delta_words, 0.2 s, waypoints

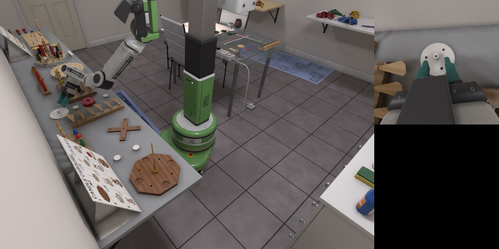R -842 889 1230, -47 68 -56, -76 0 64, 41. Base. Camera 1718, 0 66 75, 100 -1 0

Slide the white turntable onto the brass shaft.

R left 1 down 1 near 1
